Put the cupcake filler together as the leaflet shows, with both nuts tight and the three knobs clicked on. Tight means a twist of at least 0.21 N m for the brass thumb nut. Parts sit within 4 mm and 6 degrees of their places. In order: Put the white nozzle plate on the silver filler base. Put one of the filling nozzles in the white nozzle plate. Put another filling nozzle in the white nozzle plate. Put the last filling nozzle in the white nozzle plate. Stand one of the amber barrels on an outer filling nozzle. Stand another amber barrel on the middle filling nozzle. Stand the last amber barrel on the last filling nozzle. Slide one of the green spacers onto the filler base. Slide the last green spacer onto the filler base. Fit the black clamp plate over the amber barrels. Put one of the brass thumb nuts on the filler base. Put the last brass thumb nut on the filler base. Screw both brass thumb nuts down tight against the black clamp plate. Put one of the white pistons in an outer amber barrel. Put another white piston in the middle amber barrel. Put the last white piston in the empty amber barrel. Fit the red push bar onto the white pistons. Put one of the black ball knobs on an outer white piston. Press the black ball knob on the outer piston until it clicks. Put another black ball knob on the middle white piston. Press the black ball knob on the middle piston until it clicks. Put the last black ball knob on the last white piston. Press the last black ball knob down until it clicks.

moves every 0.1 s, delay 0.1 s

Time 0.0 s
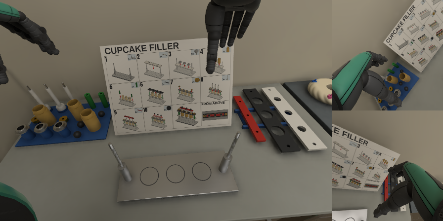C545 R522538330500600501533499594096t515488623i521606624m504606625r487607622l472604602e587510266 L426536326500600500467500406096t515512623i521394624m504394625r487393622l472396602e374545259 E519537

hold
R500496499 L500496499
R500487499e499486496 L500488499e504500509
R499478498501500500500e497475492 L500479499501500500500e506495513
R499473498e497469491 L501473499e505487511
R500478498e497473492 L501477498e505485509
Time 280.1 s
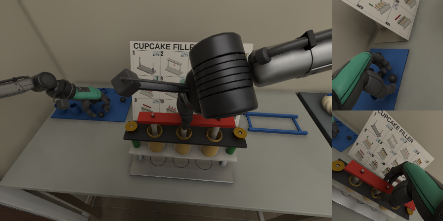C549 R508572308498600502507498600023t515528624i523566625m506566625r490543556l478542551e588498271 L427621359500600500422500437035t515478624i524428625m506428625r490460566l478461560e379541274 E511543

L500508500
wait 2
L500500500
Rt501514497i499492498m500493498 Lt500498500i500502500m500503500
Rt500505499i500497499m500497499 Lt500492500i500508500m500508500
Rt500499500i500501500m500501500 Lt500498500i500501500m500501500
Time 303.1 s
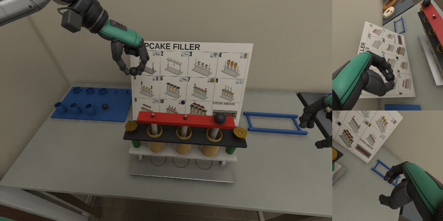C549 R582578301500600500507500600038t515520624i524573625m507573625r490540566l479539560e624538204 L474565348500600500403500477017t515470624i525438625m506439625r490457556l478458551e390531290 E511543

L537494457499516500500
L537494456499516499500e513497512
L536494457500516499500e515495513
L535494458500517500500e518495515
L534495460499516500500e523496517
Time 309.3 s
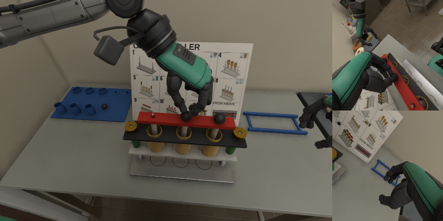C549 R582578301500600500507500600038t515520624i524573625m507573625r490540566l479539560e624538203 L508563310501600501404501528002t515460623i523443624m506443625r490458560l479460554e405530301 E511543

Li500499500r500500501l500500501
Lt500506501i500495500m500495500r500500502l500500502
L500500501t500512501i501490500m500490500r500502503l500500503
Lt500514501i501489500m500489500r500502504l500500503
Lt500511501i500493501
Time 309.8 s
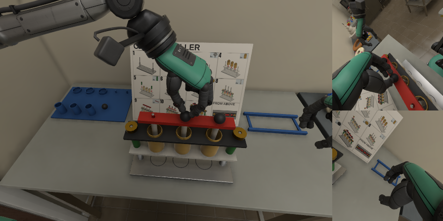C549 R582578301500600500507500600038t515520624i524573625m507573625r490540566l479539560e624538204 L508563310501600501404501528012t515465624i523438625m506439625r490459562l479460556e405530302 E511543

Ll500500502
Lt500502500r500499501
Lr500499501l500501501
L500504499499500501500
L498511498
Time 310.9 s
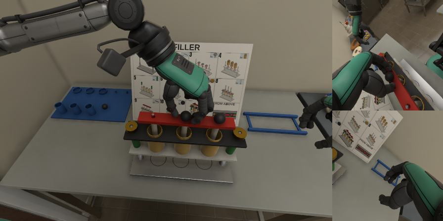C548 R582578301500600500507500600038t515520624i524573625m507573625r490540566l479539560e624538204 L507567309500600500404500528029t515475624i523431626m506431625r491460566l478461560e404532302 E511543

hold
Lt500496500m500504500
Lt500496500i500499500m500503500
Li500501500m500501500
Lt501493498i500504499m500503499r500500498l501499498
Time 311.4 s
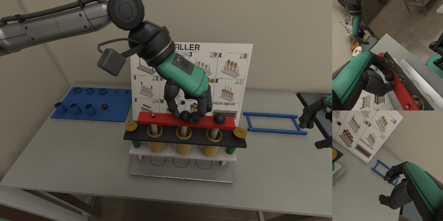C548 R582578301500600500507500600038t515520624i524573625m507573625r490540566l479539560e624538204 L507567309500600500404500528022t515472624i523435625m506435625r491460566l478461560e404532302 E511543

Lt501489497i499506499m500505498r500500497
Ll501500497
L500499500t501489497i499507498m500507497r499500497l500500498
L500496500m500507498r499500497l500500498
L500495500r500500497l500500498
Lm500506498r500499497l501499498
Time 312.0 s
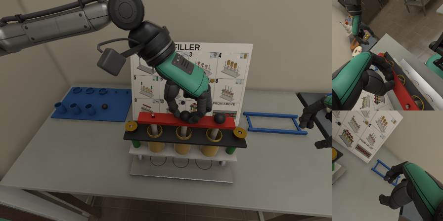C548 R582578301500600500507500600038t515520624i524573625m507573625r490540566l479539560e624538204 L507567309500600500404500528018t515470624i524437625m506436625r490460561l479460556e404532302 E511543

L500496500
Lr500499497l500499498
hold
hold
L500501500r500499498l500499498
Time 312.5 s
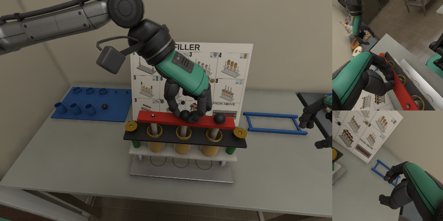C549 R582578301500600500507500600038t515520624i524573625m507573625r490540566l479539560e624538203 L507567310500600500404500528019t515470624i524437625m506436625r490459558l479459553e404532301 E511543

L500504499
hold
hold
hold
Lt500492498i499504499m500504499r499499500
Lt500497500i500501500m500501500r500499500
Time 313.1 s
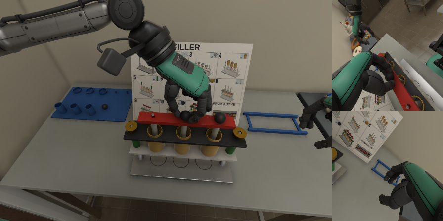C548 R582578301500600500507500600038t515520624i524573625m507573625r490540566l479539560e624538204 L507567310500600500404500528018t515470624i524437625m506436625r490458556l478458551e405532302 E511543

Lt500501500i500499500m500499500r500501500
Lt500501500i500499500m500499500r500501500
Lt500502500i500498500m500498500
Lt500503500i500497500m500498500
Lt500507500i500494500m500494500r500500501l500501501
Lt500509500i500492500m500493500r500501504
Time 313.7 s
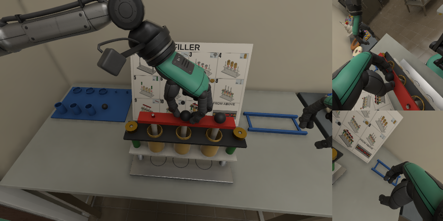C548 R582578301500600500507500600038t515520624i524573625m507573625r490540566l479539560e624538204 L507567310500600500404500528023t515472624i524435625m506434625r490458556l478458551e405532302 E511543

Lt500510500r500501507l501502505
Li500495500m500496500r500501506l500501503
L499501500t500506500l501502504
L500495500t500504501r500500502l500501504
L499487501t500497500i500501500m500502500r500500503
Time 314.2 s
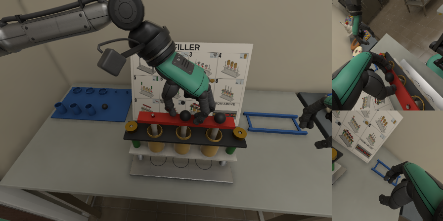C548 R582578301500600500507500600038t515520624i524573625m507573625r490540566l479539560e624538204 L507567310500600500404500528040t515482624i524426625m506427625r490460563l478460555e404532302 E511543

L497474502t500489499i499504500m500505499r500500501l500499501
L494467505500499500500t501484497i499507499m500507498r500500497l501499498e498485498
L487479510500494500500t500500501i500499500m500499500r500500501l501500501
L480499516500488501500i501498500l500500502
L471515521499484500500i501497501r500500502l500500502
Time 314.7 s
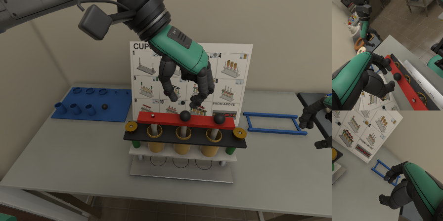C548 R582578301500600500507500600038t515520624i524573625m507573625r490540566l479539560e624538204 L504556312500600500403500525026t516472623i523430625m506431624r490460563l479461557e403528301 E511543

L466522527500482500500t500503500r500500501l500500501
L463525529500481500500
L462526529500481500500
L462526529500481500500
L462526529500481501500
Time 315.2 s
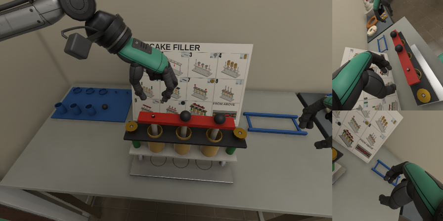C548 R582578301500600500507500600038t515520624i524573625m507573625r490540566l479539560e624538204 L487567326500600499400500492037t515479624i524427626m506428625r490460566l479461560e389532289 E511543

L462526529500481501500
L462526529501481500500
L463526529501481500500
L463526530500481500500
L463526530500480500500
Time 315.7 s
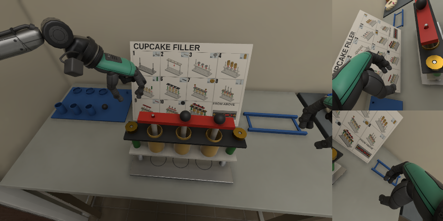C548 R582578301500600500507500600038t515520624i524573625m507573625r490540566l479539560e624538204 L466581341500600499409500458037t515479624i524427626m506428625r490460566l479461560e381536278 E511543

L462527529501480500500e495500491
L462527529501481501500
L462525529500481501500
L462526529500481500500
L463526529501481500500
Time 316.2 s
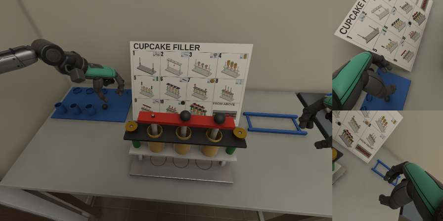C548 R582578301500600500507500600038t515520624i524573625m507573625r490540566l479539560e624538204 L446595357500600499430499429037t515479624i524427626m506428625r490460566l479461560e379537274 E511543

L466525527501482501500
L470523524500484501500
L479525518500488500500
L487529511501493500500
L495526505
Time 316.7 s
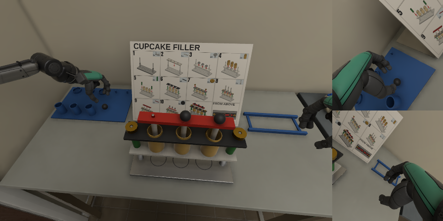C548 R582578301500600500507500600038t515520624i524573625m507573625r490540566l479539560e624538204 L429609370501600499454499411037t515479624i524427626m506428625r490460566l479461560e381540277 E511543

L498519501
L501509499
hold
L500499500500500500500
hold
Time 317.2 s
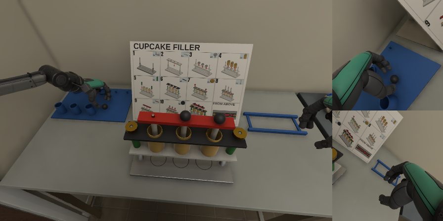C548 R582578301500600500507500600038t515520624i524573625m507573625r490540566l479539560e624538204 L428617371500600500456500410037t515479624i524427626m506428625r490460566l479461560e382542278 E511543

L500500500
L501501500t500499500i500501500
L501508500
L500516500e503501504
L500517499
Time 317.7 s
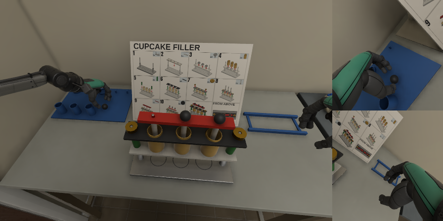C548 R582578301500600500507500600038t515520624i524573625m507573625r490540566l479539560e624538204 L428619371500600500456500410036t515479624i524428626m506428625r490460566l479461560e382543279 E511543

L500512500
L500506500
hold
hold
hold
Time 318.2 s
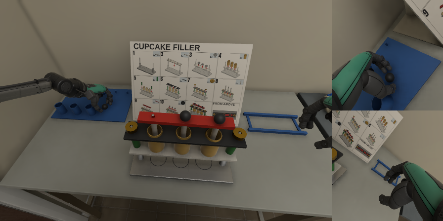C548 R582578301500600500507500600038t515520624i524573625m507573625r490540566l479539560e624538204 L428624371500600500456500410036t515478624i524428626m506428625r490460566l479461560e383544280 E511543

hold
L499501500
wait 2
Lt500495500i500506500m500505500
Lt500489500m500510500
Lm500510500
Lt500496500i499507499m500504500
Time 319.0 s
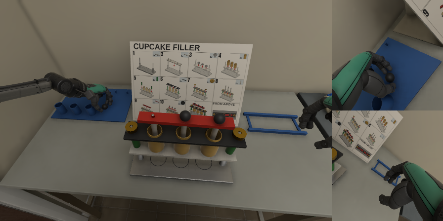C548 R582578301500600500507500600038t515520624i524573625m507573625r490540566l479539560e624538204 L428624372500600500456500410028t515474624i524431626m506432625r490460566l479461560e383544280 E511543

Lt500499500i499502500
Lt500493498i499504499m500503499r500500499l500500499
Lt501486496i499506498m500506497r500500497l500500497
Lt501482494i499508497m500508496l501500497
L500497500r500500497
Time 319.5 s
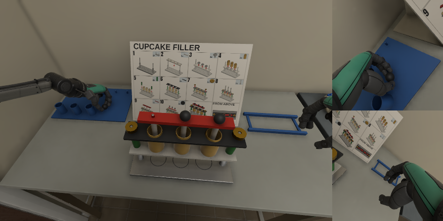C548 R582578301500600500507500600038t515520624i524573625m507573625r490540566l479539560e624538204 L427624371500600500456500410019t516471624i523436625m506437625r490460565l479461558e383544280 E511543

L500489500t501482495i499508498m500508498r500500497l501499498
R500500500 L502475498t501483495l500500498
L506461495i499509498m500509497r500500497l500500498
L511457490500502500500r500500497l500500498
L514463487500505500500
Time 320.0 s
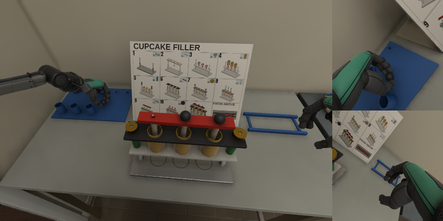C548 R582578301500600500507500600038t515520624i524573625m507573625r490540566l479539560e624538203 L429615370500600500456500410018t516469624i524436625m506437625r491460561l479461555e381541277 E511543

L515473485499510500500m499509496r500499498l500499498
L515479486499515500500
L518481483500519500500
L522479478500520500500r499499499l500499499
L526478473500520500500
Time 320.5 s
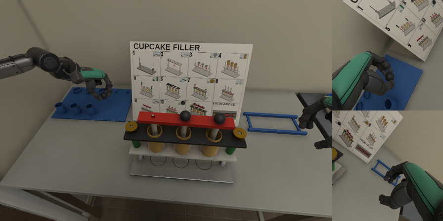C548 R582578301500600500507500600038t515520624i524573625m507573625r490540566l479539560e624538204 L437600362500600500438500421017t516469624i524436625m506437625r491459558l479459552e379538273 E511543

L528476472499520499500
L528476472499520499500t500484495r500499499l500499499
L529476472499520500500
L529476472500520500500
L529476472500520500500
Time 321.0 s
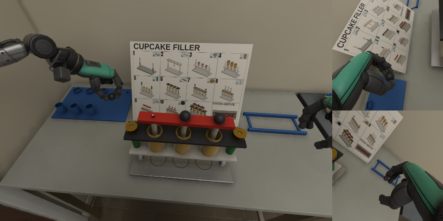C548 R582578301500600500507500600038t515520624i524573625m507573625r490540566l479539560e624538204 L451588348500600500414500449017t516469624i524436625m506437625r490458556l478458551e378536272 E511543

L528476472499520500500e505494510
L529476472499520500500
L529476472499520500500
L529476471499520500500
L528476472499520499500
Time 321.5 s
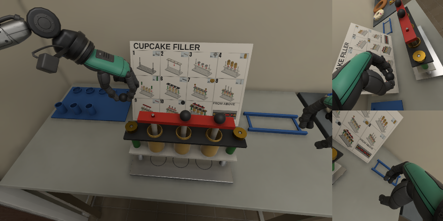C548 R582578301500600500507500600038t515520624i524573625m507573625r490540566l479539560e624538204 L467575333499600500401499484017t516469624i524436625m506437625r490458556l478458551e381533277 E511543

L528476472500520499500
L528477472500520500500
L528477472499519500500
L525481475499518500500
L520489480500515500500e515494516
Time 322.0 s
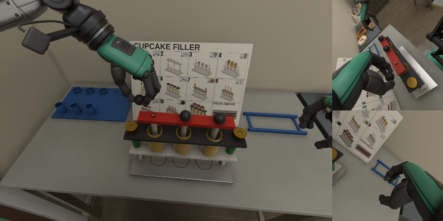C548 R582578301500600500507500600038t515520624i524573625m507573625r490540566l479539560e624538204 L482562318500600500402500520017t516469624i524436625m506437625r490458556l478458551e388531287 E511543

L514499487500510500500
L507509493499505500500
L503512497
L500506499
hold
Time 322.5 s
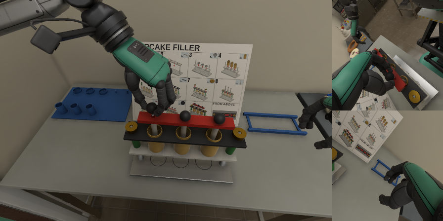C548 R582578301500600500507500600038t515520624i524573625m507573625r490540566l479539560e624538204 L488563312499600500407499536017t516469624i524436625m506437625r490458556l478458551e393531292 E511543

L500500500
hold
hold
L500502499
L499504499
L499505499
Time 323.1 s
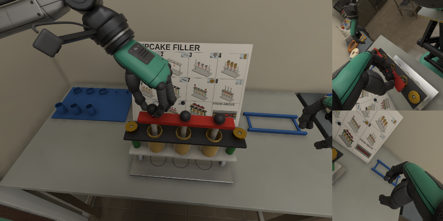C548 R582578301500600500507500600038t515520624i524573625m507573625r490540566l479539560e624538204 L488564311499600499407500536017t516469624i524436625m506437625r490458556l478458551e392531292 E511543

L500505500
L500506500
L500507500
hold
hold
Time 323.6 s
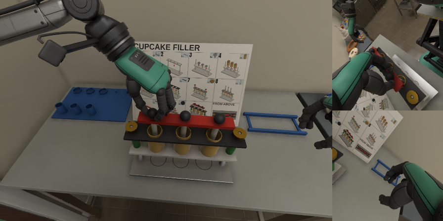C548 R582578301500600500507500600038t515520624i524573625m507573625r490540566l479539560e624538204 L488567311499600499407500536017t516469624i524436625m506437625r490458556l478458551e392533292 E511543

hold
Lt500492498i499504499m500504499
L500500500t501500500i500501500m500501500
Lt500501500i500499500m500499500
Lt500501500i500498500m500498500
Lt500501500i500498500m500498500
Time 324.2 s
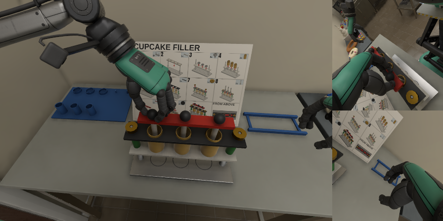C548 R582578301500600500507500600038t515520624i524573625m507573625r490540566l479539560e624538204 L488567311499600499407500536020t516471625i524435626m506437625r490458556l478458551e392533292 E511543

Lt500502500i500497500m500497500
Lt499509500i500493500m500492500r500500503l501502502
Lt499510500r500501504l500501503
Lt499509500r500503505l501502506
Lt500503500r500501506l500501504
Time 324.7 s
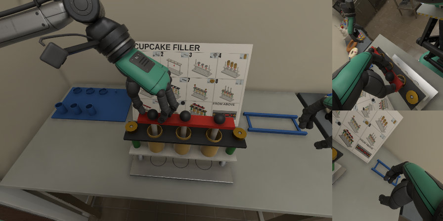C548 R582578301500600500507500600038t515520624i524573625m507573625r490540566l479539560e624538204 L488567311499600499407500536037t515480624i524428626m506428625r490459559l478459553e392533292 E511543

Lt500499500
Lr500499503l500500502
L500496500t500498500r500500502
L501488499l500500502
L501486499
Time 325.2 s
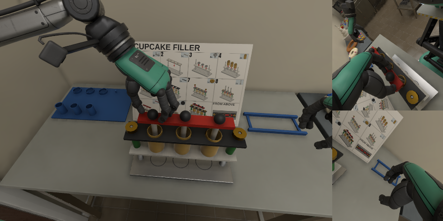C548 R582578301500600500507500600038t515520624i524573625m507573625r490540566l479539560e624538204 L488566311499600499407500536038t515480624i524427626m506427625r490460565l478460558e392533292 E511543

L500492500
Ll501501501
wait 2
Lt500494500i499507500m500506500
Lt500489500i499512500m500511500
Lt500488500i500512500m501512500
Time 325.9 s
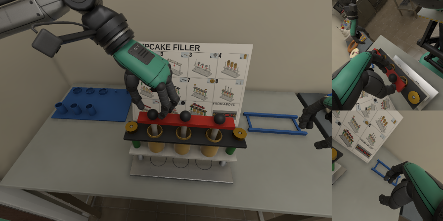C548 R582578301500600500507500600038t515520624i524573625m507573625r490540566l479539560e624538204 L488563311499600499407500536035t515478624i524428626m506428625r490460566l479461560e392532292 E511543

Lt500494499i500504499m500503499
Lt502479493i499511496m500509496r500500498l500499498
Lt500498500i500502500m500502500r500500501l500499500
Lt501492498i499505499m500505499r500500499l500500499
Lt500494498i499503499m500504499r500499498l500500498
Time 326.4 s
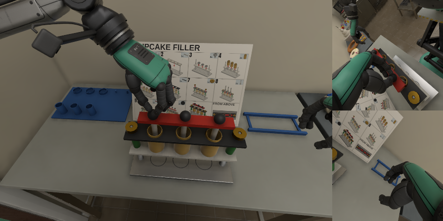C548 R582578301500600500507500600038t515520624i524573625m507573625r490540566l479539560e624538204 L488563311499600499407500536000t516458621i523444624m506442623r490460565l479460559e392532292 E511543

L500502500t500494498i499505499r500500497
L500505500t500502500i500500501m500501500r500500497l500500498
L500510499t500503501r500499498l500500498
L499514499500500500500m500499501
L499516500r500499499
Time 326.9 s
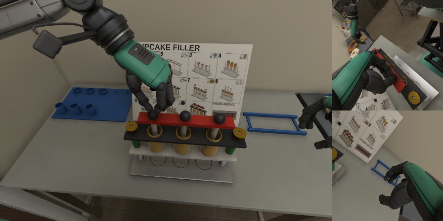C548 R582578302500600500507500600038t515520624i524573625m507573625r490540566l479539560e624538204 L489564311500600500407500536002t515461622i523444625m506444623r490459562l478460556e392532292 E511543

L499517500r500500499l500499499
L499518500r500500498
Ll500499499
L499515500
L499508500
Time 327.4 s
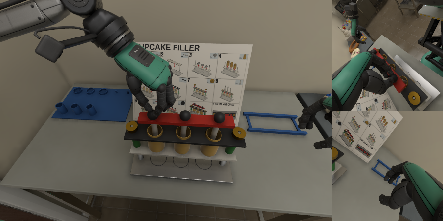C548 R582578302500600500507500600038t515520624i524573625m507573625r490540566l479539560e624538204 L489564312500600501406500535003t515462622i523444625m506444623r490459560l478459554e392532293 E511543

L499505500
L499504500
hold
Lt500499500l501500499
L499505500r499499499
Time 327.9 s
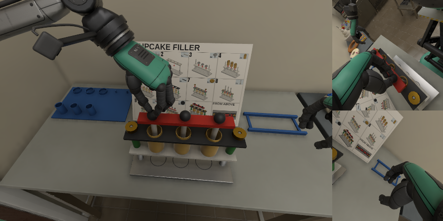C548 R582578301500600500507500600038t515520624i524573625m507573625r490540566l479539560e624538204 L489564311500600500407500536003t515461622i523444625m506444623r490459559l478459554e392532292 E511543

Lt500501501i500499500m500498501e499498499
Lt500506501i501495500m500494501r500500502l500500502
Lt500512502i501490501m500490502r500499504l500501504
Lt500514502i501489501m500489502r500502506l500501503
Lt500515502m500493501
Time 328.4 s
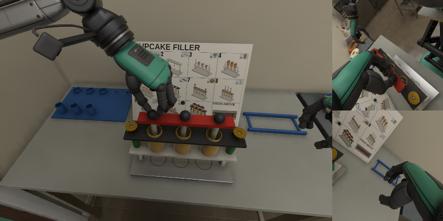C548 R582578301500600500507500600038t515520624i524573625m507573625r490540566l479539560e624538204 L489564311500600500407500536013t515464623i524437625m506436625r490458562l478460556e392531292 E511543

Lt500514502r500502503l500500502
Lt500513502
Lt501513502r500500501
L499507500
L499509500t501503501l501501501
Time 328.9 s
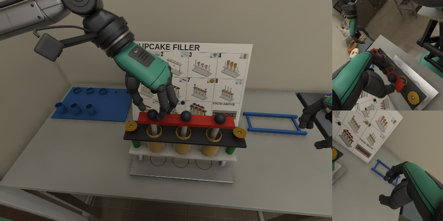C548 R582578301500600500507500600038t515520624i524573625m507573625r490540566l479539560e624538204 L488565311500600500407500536033t515480625i524432626m506431626r490460566l478460558e392531292 E511543

L500508500t500495500
hold
Lt499495500
hold
Lt500499500
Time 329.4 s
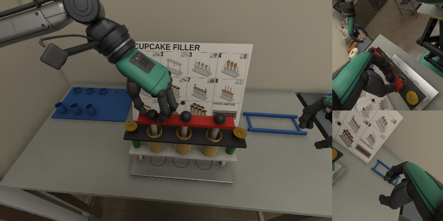C548 R582578301500600500507500600038t515520624i524573625m507573625r490540566l479539560e624538204 L488567311500600500407500536030t515476625i524432626m506431626r490460566l479461559e392532292 E511543

Lt500494500i500506500m500506500
hold
Lt500497499i499502499m500501499
Lt500497499i499502499m500502499
L500499500m500501500
L500496500t500496499m500501500
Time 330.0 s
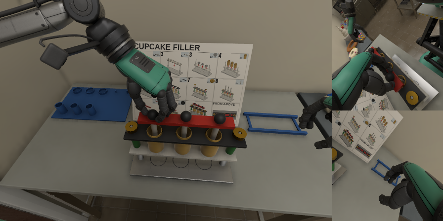C548 R582578301500600500507500600038t515520624i524573625m507573625r490540566l479539560e624538204 L488567311500600500407500536022t515472625i524435625m506435625r490460566l479461559e392532291 E511543

L500495500t501492498i500504499m500502499r500499498l500500499
Lt501487497i499506499m500504498r500500497l500500497
L500498500i499506498m500505498r500500497l501500497
Li499507498r500500497
Lm500506498r500500497l501499498
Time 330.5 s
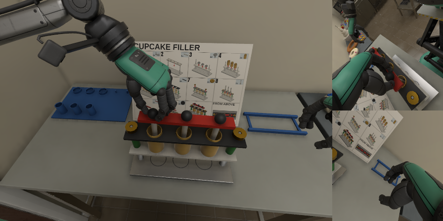C548 R582578301500600500507500600038t515520624i524573625m507573625r490540566l479539560e624538204 L488566311500600500407500536019t515469624i524436626m506436625r490460564l479461557e392532292 E511543

Lt501490497m500505498r500500497l500500498
Lt501491497i499506498r500500497l500500498
L500503499t500494499i499505499m500503499r500500497l500500498
L499506499r500499498l500499498
Lt501492498m500504499r500499498
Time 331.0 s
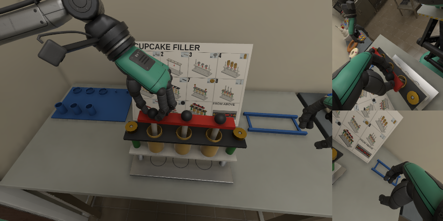C548 R582578301500600500507500600038t515520624i524573625m507573625r490540566l479539560e624538204 L489567311500600500407500536019t515470624i524436625m506436625r490460559l479461554e392532292 E511543

L500501500t501492498m500503499l500499499
Lt501493498i499504499r500499499l500499499
Lt501494498i499503499m500502499r499498500l500499500
Lt501495499i500503499r500499500
Lt500498500i500501500m500501500
Lt500500501i500499500m500499500r500501500l500501500
Lt500501500r500501500
Lt500502500i500498500m500498500
Lt500503500i500497500m500497500
L500501500t500506500i500495500m500495500r500500501l501500501
